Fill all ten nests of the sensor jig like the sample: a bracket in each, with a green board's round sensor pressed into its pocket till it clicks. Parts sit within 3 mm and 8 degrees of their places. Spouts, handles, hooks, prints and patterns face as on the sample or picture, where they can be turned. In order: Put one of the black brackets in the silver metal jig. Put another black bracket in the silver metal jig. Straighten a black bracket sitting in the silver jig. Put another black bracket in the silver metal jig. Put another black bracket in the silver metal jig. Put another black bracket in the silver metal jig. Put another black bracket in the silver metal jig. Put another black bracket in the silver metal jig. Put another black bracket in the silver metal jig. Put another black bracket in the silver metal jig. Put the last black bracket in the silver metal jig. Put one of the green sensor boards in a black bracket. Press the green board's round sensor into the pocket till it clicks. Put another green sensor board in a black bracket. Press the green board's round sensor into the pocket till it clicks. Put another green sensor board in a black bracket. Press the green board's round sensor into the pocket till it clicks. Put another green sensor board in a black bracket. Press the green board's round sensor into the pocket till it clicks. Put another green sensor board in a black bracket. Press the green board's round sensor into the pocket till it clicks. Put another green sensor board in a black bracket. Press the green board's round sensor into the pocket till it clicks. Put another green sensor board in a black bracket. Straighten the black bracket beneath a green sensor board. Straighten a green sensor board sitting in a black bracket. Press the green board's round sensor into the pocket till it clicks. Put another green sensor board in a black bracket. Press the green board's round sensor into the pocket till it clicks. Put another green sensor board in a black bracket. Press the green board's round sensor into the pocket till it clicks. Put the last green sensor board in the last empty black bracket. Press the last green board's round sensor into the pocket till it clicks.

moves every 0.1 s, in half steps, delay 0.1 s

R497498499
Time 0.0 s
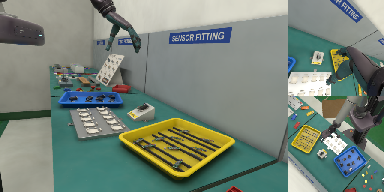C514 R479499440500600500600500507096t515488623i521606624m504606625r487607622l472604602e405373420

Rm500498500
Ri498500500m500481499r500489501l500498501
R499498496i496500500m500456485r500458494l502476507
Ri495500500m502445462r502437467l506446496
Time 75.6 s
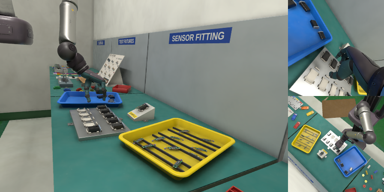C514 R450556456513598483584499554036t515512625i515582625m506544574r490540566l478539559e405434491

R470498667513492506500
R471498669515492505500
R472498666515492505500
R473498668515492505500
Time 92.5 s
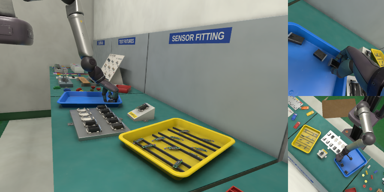C514 R460570489498600506598500520014t515526624i516567625m507544564r490541557l479541552e405437491

R488412434499538503500r500501499
R480434399497558503500
R475466370495574504500
R472488357494580502500
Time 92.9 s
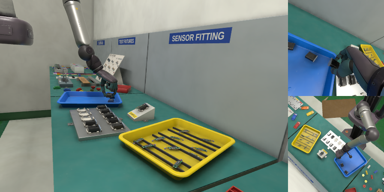C514 R458557480499600506600501502014t515526624i516567625m507545563r490542556l478542551e400424489

R472496355494584502500
R471500353494584502500
R472500350494584502500
R473500352494584500500
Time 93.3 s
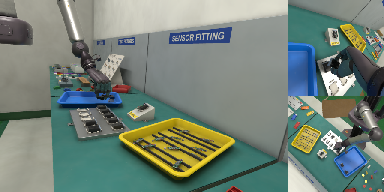C514 R454555456499600503589502455014t515526624i516567625m507545563r490542556l478542551e394427491

R473508359494580500500
R475524370496574500500
R481542398497558499500
R489554436498536501500
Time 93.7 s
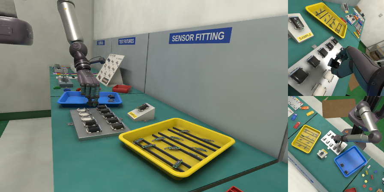C514 R449556433500600501559501419014t515526624i516567625m507545563r490542556l478542551e395435494

R493548470
hold
hold
R499502496
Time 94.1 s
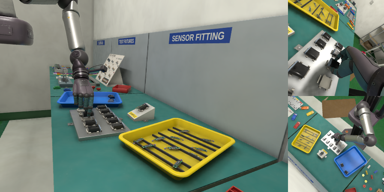C514 R448564425499600500545500411014t515526624i516567625m507545563r490542556l478542551e401444494

hold
hold
R500506500500502500500
R498512501500504500500
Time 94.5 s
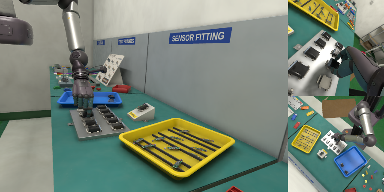C514 R448565425499600500546500411014t515526624i516567625m507545563r490542556l478542551e401445494

R498516501
R497516499t501508498i501493498
R499510498500502500500t500503500i500497500
R501506497t500499500i500501500
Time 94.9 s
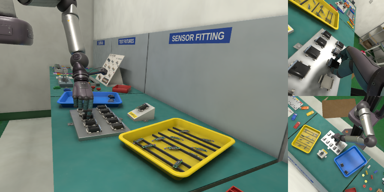C514 R447567425499600500544500410014t515526624i516567625m507545563r490542556l478542551e400448495

Rt500497500i500503500
Rt500495500i500505500
hold
Rt500497500m500499504r500498502l500499502
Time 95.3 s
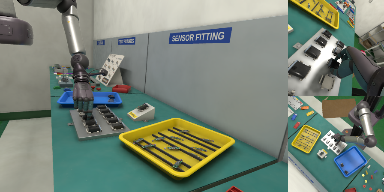C514 R448568425499600500543500410021t515522624i516571625m507545563r490542556l478542551e400449495

Rt500498500m500498507r500498506l500498505
Ri500501500m500498507l500499504
Rm500500506
R499496496m500501505r500500502l500500502
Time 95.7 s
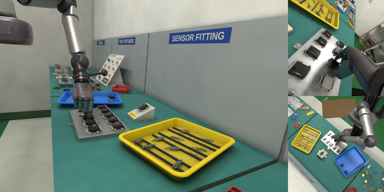C514 R448568425499600500543500410023t515520624i516573625m507543569r490540561l478540555e400449495

R499480496i499501500r500500502
R499460503r500500502
R503440526500504500500r500500502l501500502e432470512
R507434559500508500500t500494500i500506500r500500502e385488519
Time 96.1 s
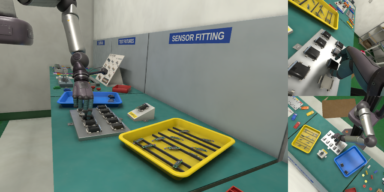C514 R448564425499600500543500410024t515520624i515574625m507544574r490540564l478540557e397445495

R514450606497516499500t500492500i500508500r500500502e350524522
R516472641497520499500l500500501e360552514
R519490661496524500500e396558507
R520498668496524500500l500499501e439554501
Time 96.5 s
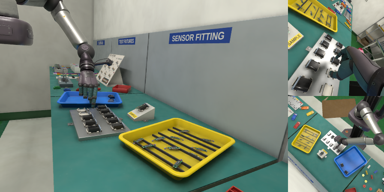C514 R450556443500600499535499406035t515513624i515581625m507544574r490540566l478540559e374451498

R520500668496526500500
R520500668496526500500
R520500670496526500500
R521500667497526499500
